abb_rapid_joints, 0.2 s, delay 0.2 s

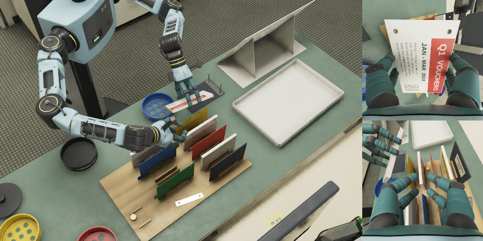R joints 87 61 -79 66 130 -72 39, 606 -311 208, 32 71 -63, 81 -55 -20, 17, tips 19 -16 131, 19 17 131, -19 16 131, -19 -16 131. L joints 75 -1 -65 77 -133 74 26, 579 -146 185, 52 -40 -75, 54 -53 65, 99, tips 19 57 131, 19 -59 131, -19 -59 131, -19 57 132. Torso joints 630. Base. Camera 906 -973 1297, -23 53 -81, 92 40 0
T_ROB_R: MoveAbsJ [86.5,61.0,-78.5,66.2,130.3,-72.3,39.3], vmax, fine, tool0;
T_ROB_R: g_MoveTo 16.6;
T_ROB_R: Set_thumb [18.6,-16.2,130.6];
T_ROB_R: Set_index [18.6,16.6,131.1];
T_ROB_R: Set_middle [-18.6,16.3,130.9];
T_ROB_R: Set_ring [-18.6,-15.9,131.1];
T_ROB_L: MoveAbsJ [75.0,-0.6,-64.9,76.7,-133.0,74.4,26.0], vmax, fine, tool0;
T_ROB_L: g_MoveTo 99.1;
T_ROB_L: Set_thumb [18.6,56.7,131.4];
T_ROB_L: Set_index [18.6,-58.6,131.5];
T_ROB_L: Set_middle [-18.6,-58.5,131.5];
T_ROB_L: Set_ring [-18.6,56.9,132.1];
Set_torso [630.3];
Set_base [0.0,0.0,0.0];

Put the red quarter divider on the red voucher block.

T_ROB_R: MoveAbsJ [83.0,47.3,-80.4,53.6,123.2,-66.8,26.4], vmax, fine, tool0;
T_ROB_R: g_MoveTo 16.8;
T_ROB_R: Set_thumb [18.6,-15.8,130.5];
T_ROB_R: Set_index [18.6,16.0,131.2];
T_ROB_R: Set_middle [-18.6,16.5,130.9];
T_ROB_R: Set_ring [-18.6,-16.2,131.2];
T_ROB_L: MoveAbsJ [77.1,4.1,-62.9,69.2,-118.2,96.9,23.2], vmax, fine, tool0;
T_ROB_L: g_MoveTo 84.0;
T_ROB_L: Set_thumb [18.6,34.6,133.5];
T_ROB_L: Set_index [18.6,-22.6,132.5];
T_ROB_L: Set_middle [-18.6,-22.5,132.5];
T_ROB_L: Set_ring [-18.6,22.9,133.1];
Set_base [-0.2,-0.1,0.0];
